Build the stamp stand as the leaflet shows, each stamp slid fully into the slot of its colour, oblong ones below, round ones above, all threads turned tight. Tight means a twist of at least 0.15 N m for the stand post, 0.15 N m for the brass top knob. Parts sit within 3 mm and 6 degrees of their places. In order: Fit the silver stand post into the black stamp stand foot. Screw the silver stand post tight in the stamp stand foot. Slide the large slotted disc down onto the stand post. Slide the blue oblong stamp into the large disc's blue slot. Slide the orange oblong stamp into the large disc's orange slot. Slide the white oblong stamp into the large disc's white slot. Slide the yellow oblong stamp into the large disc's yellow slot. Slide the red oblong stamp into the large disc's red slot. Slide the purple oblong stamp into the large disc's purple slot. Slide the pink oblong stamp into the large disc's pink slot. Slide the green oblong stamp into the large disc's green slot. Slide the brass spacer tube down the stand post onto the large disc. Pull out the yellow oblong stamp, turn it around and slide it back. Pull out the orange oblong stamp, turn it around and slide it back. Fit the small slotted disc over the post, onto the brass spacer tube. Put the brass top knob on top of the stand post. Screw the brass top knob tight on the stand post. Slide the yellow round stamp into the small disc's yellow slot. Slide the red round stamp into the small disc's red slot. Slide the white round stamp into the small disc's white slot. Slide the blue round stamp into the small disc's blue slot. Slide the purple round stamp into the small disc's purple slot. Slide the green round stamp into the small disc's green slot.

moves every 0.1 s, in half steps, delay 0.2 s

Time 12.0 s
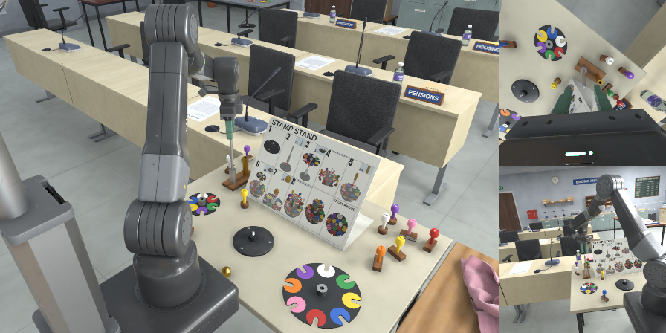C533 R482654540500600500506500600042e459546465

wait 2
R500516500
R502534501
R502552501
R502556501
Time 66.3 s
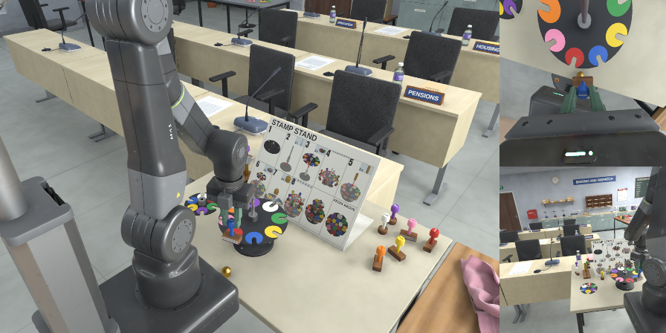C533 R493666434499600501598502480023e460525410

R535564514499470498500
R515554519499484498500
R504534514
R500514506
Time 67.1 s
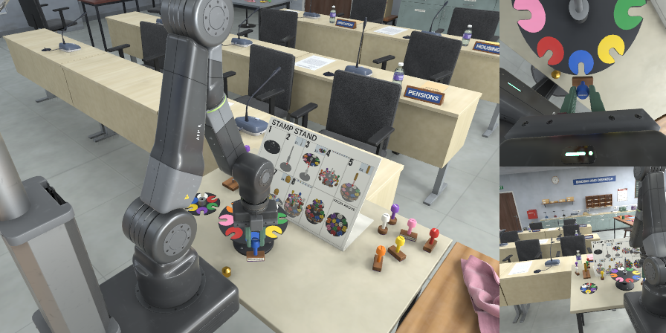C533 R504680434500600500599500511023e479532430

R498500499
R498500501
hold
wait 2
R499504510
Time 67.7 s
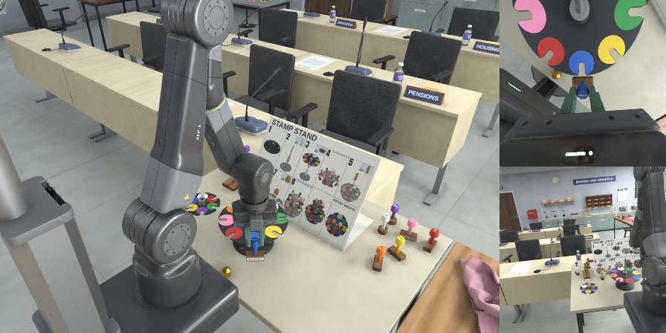C533 R504680434500600500599500511023e479532430

R498508522500498500500
R497510532
R496510536
R496510536
R497510532
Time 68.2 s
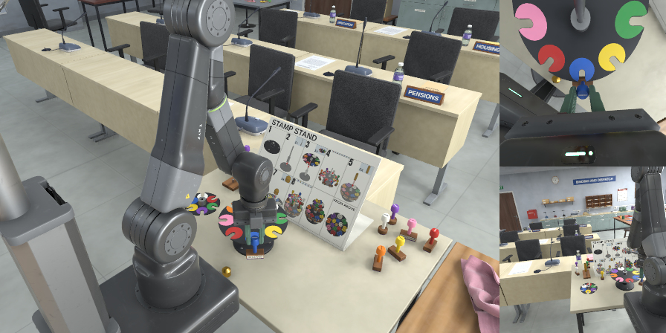C533 R503682439500600500599500512023e479534436

R498512520
R499512510500500500515
R499508502
hold
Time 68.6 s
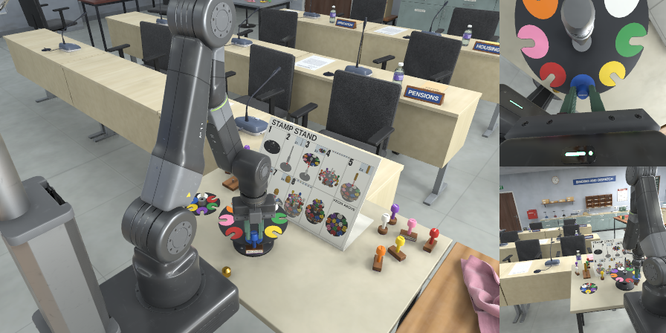C533 R503684445500600500599500512023e480536441

hold
hold
hold
hold
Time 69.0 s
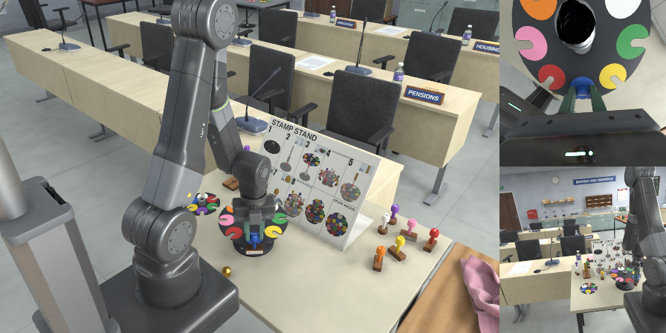C533 R503685445500600500599500512038e481537441

hold
R501482498
R506466500500500500510
R521462498502498501500
R542470497500492500500
R575480498500480500500
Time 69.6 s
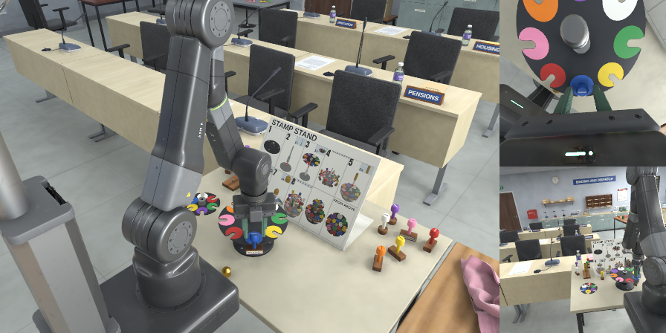C533 R504681445500600500599500512038e478533434

R604490498500466500500
R628500497500454500500
R637504495500446500500
R639506493499442498500
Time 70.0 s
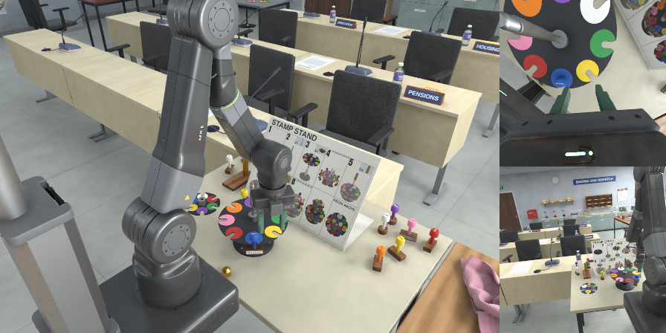C533 R522677445499600500595500530048e487535431

R637506493499442498500
R637508495499442498500
R638508495501442498500
R638510497501442498500
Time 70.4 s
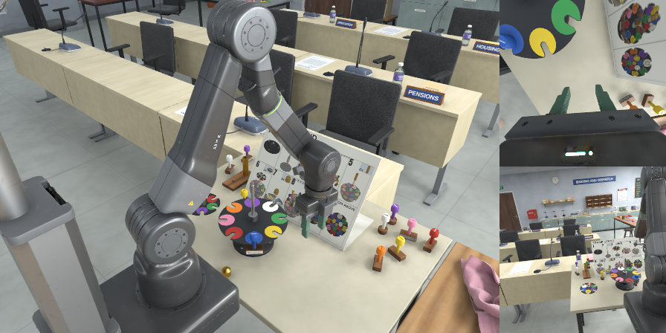C533 R551678444499600500575500566048e504543432

R634514496501444498500
R619522496501454498500
R601530495501468498500
R565534498499482498500
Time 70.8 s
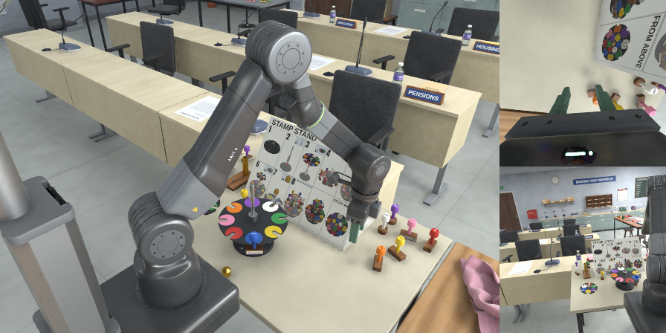C533 R580681443500600500542500591048e521555432

R531534500
R508520500
hold
hold
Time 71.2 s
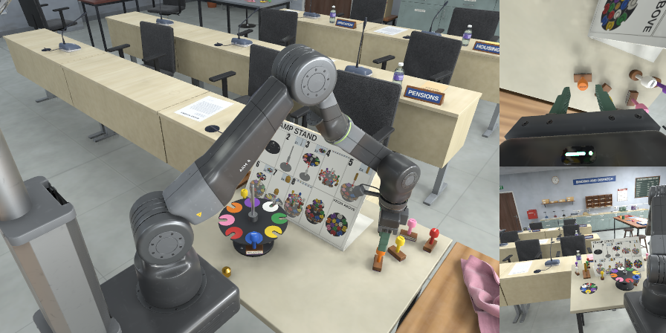C533 R592688442500600500531501595048e529563433

R498498501500500500500
hold
hold
hold
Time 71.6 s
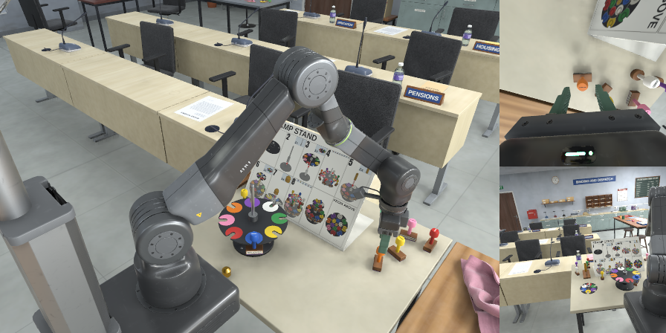C533 R593688442500600500531500595048e529563433

hold
R496498499
hold
R496496501
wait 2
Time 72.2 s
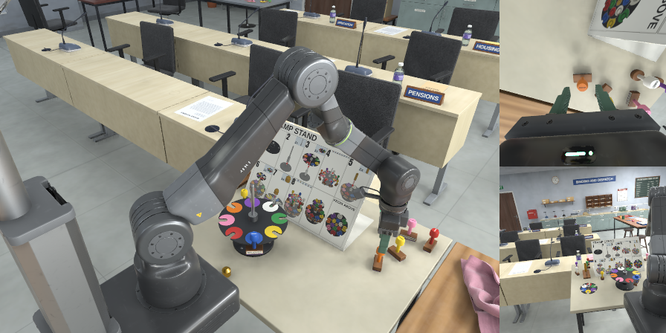C533 R592688442500600500531500595048e529563433

hold
R499512498
R499526498
R497532497
R496530499500500500460
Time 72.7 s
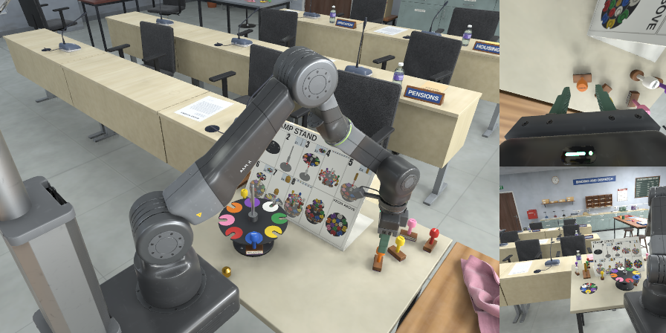C533 R592690442500600500531500595048e530564433

R498518499500500500460
R498506499500500500460
R498498499501500498460
R496496501500500500476
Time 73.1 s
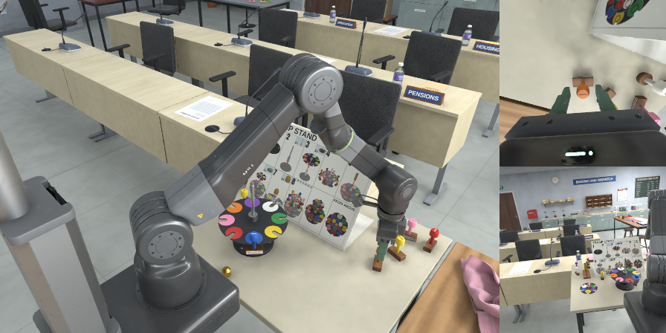C533 R592695442500600500531501595024e532567434

R498498501500500500500
R498496499
R498482499
R494460500500504500500
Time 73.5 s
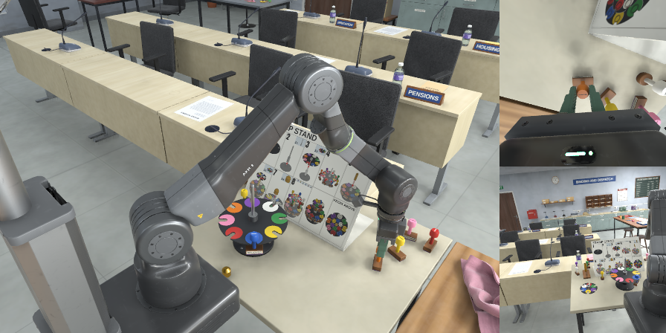C533 R592695442500600500531500595024e532567434

R481430507500516500500
R465408515500532500500
R437408526500558500500
R411420537500582500500
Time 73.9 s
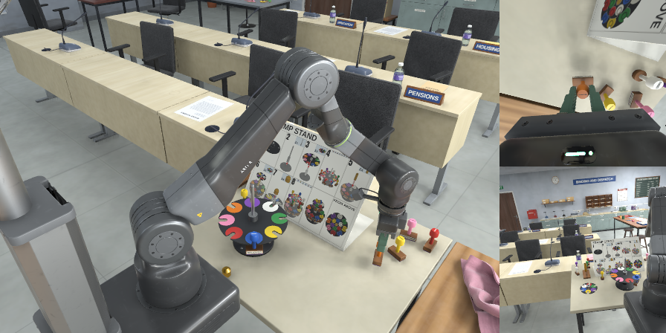C533 R590685443500600500539500592024e524558432

R391442546500598500500
R382462550499604502500
R377478553499606502500
R375486554500606500500
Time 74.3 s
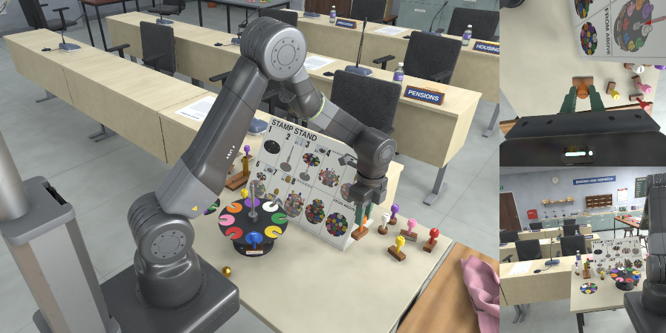C533 R571670451501600500585500553024e506544433

R373490552502606501500
R373490552502606501500
R378490551501604502500
R380490551501602502500
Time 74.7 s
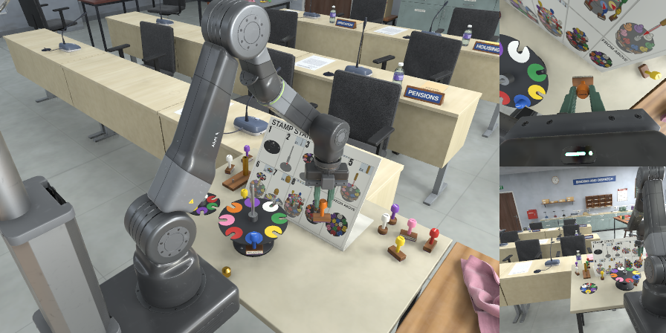C533 R545667462501600500597499478024e489537435

R381490552501602502500
R380490551500602500500
R380492549500602500500
R380492549502602501500
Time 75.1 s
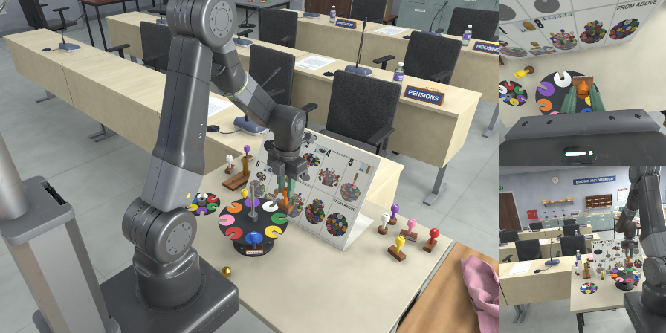C533 R520665474500600500556500417024e475533436

R382494550501600502500
R385498548501600502500
R392510542502588501500
R404524531502572501500
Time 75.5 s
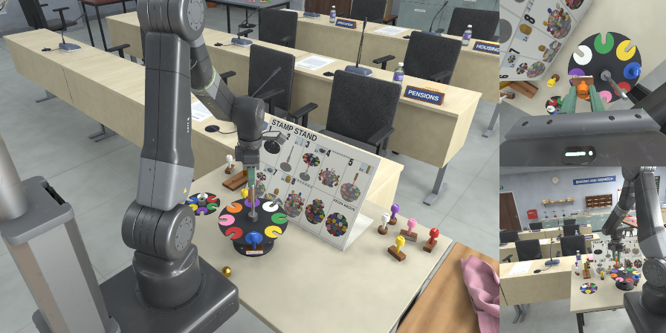C533 R495664484501600499485499401024e463532437

R431544516501554502500
R465562498501536502500
R493564488501520502500
R508550486
